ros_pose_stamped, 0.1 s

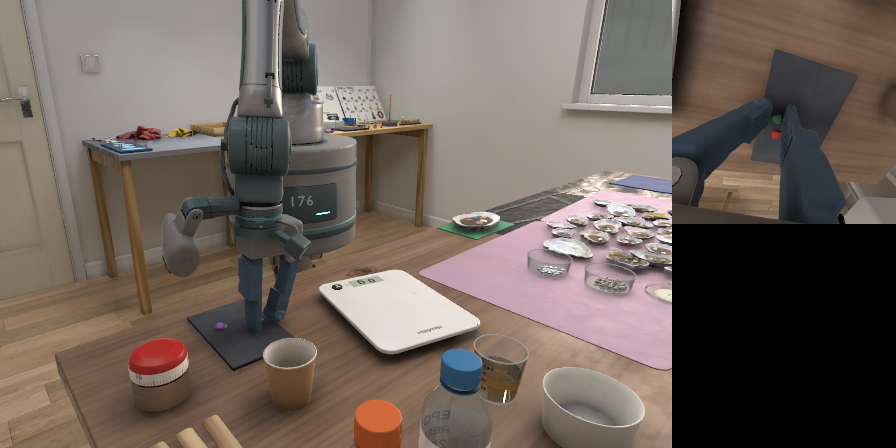R 573 -195 17, 1 -7 -100, 30 -95 7, 16. Base. Camera 1151 -275 346, -90 31 -31, 33 94 0
pose: {position: {x: 0.5725, y: -0.1952, z: 0.0171}, orientation: {x: 0.987, y: 0.154, z: 0.002, w: 0.035}}
gripper: {position: 0.0164}
base: {forward: 0.0000, left: 0.0000, turn_left: 0.000}

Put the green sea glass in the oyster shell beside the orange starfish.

pose: {position: {x: 0.5718, y: -0.1912, z: 0.0177}, orientation: {x: 0.987, y: 0.154, z: 0.002, w: 0.036}}
base: {forward: 0.0002, left: 0.0001, turn_left: 0.000}
